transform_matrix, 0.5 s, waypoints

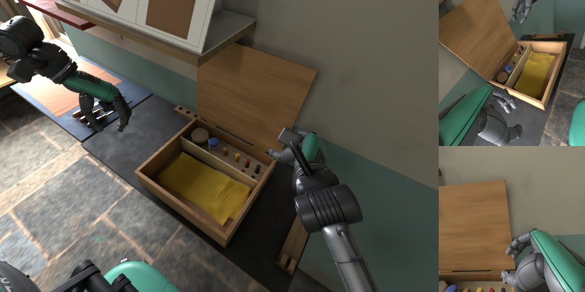R 592 -180 196, 30 65 -70, 95 -27 16, 28, tips 15 26 124, 24 68 125, 7 68 125, -10 41 66, -21 39 59. L 406 193 189, -21 -6 -97, -79 59 14, 30, tips 15 -24 124, 24 -69 125, 6 -69 125, -10 -40 66, -21 -40 59. Base. Camera 262 -227 566, 52 34 -78, 57 -82 3
right matrix: 0.089 0.949 0.302 0.592 0.714 -0.272 0.646 -0.180 0.695 0.158 -0.701 0.196; gripper: 0.028; thumb: 0.015 0.026 0.124; index: 0.024 0.068 0.125; middle: 0.007 0.068 0.125; ring: -0.010 0.041 0.066; little: -0.021 0.039 0.059
left matrix: -0.568 -0.795 -0.214 0.406 -0.804 0.591 -0.063 0.193 0.177 0.136 -0.975 0.189; gripper: 0.030; thumb: 0.015 -0.024 0.124; index: 0.024 -0.069 0.125; middle: 0.006 -0.069 0.125; ring: -0.010 -0.040 0.066; little: -0.021 -0.040 0.059
base: 0.000 0.000 0.000

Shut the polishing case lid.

right matrix: 0.183 0.907 0.380 0.642 0.425 -0.421 0.801 -0.201 0.886 0.015 -0.463 0.244; ring: -0.010 0.041 0.065
left matrix: -0.566 -0.795 -0.218 0.405 -0.805 0.590 -0.061 0.195 0.177 0.141 -0.974 0.190; thumb: 0.015 -0.025 0.124; little: -0.022 -0.040 0.058
